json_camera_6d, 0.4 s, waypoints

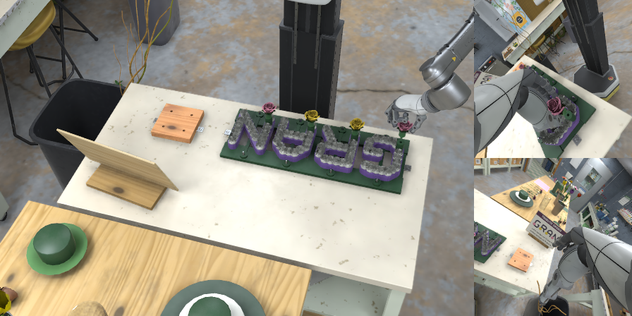R -200 -554 1793, 5 65 76, -39 71 -58, 104, tips 9 -10 133, 25 112 135, 7 113 135, -11 113 131. L 501 -99 1782, 5 65 76, 80 43 -42, 36, tips 14 -24 134, 26 -77 135, 6 -77 135, -11 -47 60. Base. Camera 1460, -5 -65 -76
{"right": {"position": [-0.200, -0.554, 1.793], "rotation": [0.919, 0.267, -0.290, -0.391, 0.714, -0.581], "gripper": 0.104, "thumb": [0.009, -0.010, 0.133], "index": [0.025, 0.112, 0.135], "middle": [0.007, 0.113, 0.135], "ring": [-0.011, 0.113, 0.131]}, "left": {"position": [0.501, -0.099, 1.782], "rotation": [0.603, -0.625, 0.495, 0.796, 0.435, -0.421], "gripper": 0.036, "thumb": [0.014, -0.024, 0.134], "index": [0.026, -0.077, 0.135], "middle": [0.006, -0.077, 0.135], "ring": [-0.011, -0.047, 0.060]}, "base": [0.000, 0.000, 0.000]}

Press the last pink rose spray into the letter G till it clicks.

{"right": {"position": [-0.200, -0.554, 1.793], "rotation": [0.919, 0.266, -0.291, -0.391, 0.714, -0.581], "gripper": 0.104, "thumb": [0.009, -0.010, 0.133], "index": [0.025, 0.112, 0.135], "middle": [0.007, 0.113, 0.135], "ring": [-0.011, 0.113, 0.131]}, "left": {"position": [0.502, -0.090, 1.791], "rotation": [0.603, -0.625, 0.495, 0.796, 0.434, -0.421], "gripper": 0.022, "thumb": [0.012, -0.047, 0.128], "index": [0.024, -0.065, 0.132], "middle": [0.006, -0.067, 0.132], "ring": [-0.011, -0.047, 0.060]}, "base": [0.000, 0.000, 0.000]}
